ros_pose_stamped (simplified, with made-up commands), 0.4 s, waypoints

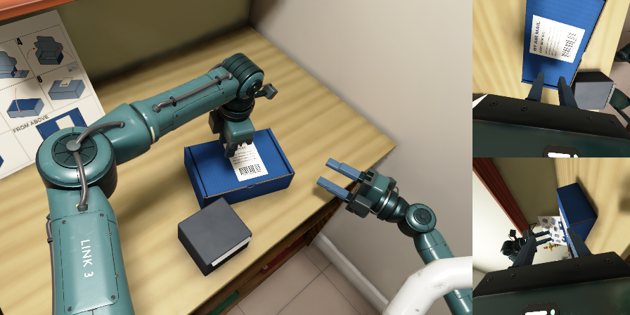R 569 -51 121, 45 89 -5, -6 -3 -100, 60. L 574 188 154, 4 2 -100, -88 -47 -5, 28. Base. Camera 101 190 758, 59 -4 -80, 11 -99 13
right_pose: {position: {x: 0.5694, y: -0.0506, z: 0.1213}, orientation: {x: -0.702, y: 0.179, z: -0.146, w: 0.674}}
right_gripper: {position: 0.0600}
left_pose: {position: {x: 0.5741, y: 0.1879, z: 0.1537}, orientation: {x: -0.857, y: 0.515, z: -0.012, w: 0.020}}
left_gripper: {position: 0.0277}
base: {forward: 0.0000, left: 0.0000, turn_left: 0.000}

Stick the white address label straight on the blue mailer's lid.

right_pose: {position: {x: 0.5694, y: -0.0507, z: 0.1215}, orientation: {x: -0.702, y: 0.180, z: -0.146, w: 0.674}}
left_pose: {position: {x: 0.5501, y: 0.2428, z: 0.1681}, orientation: {x: -0.858, y: 0.513, z: -0.007, w: 0.016}}
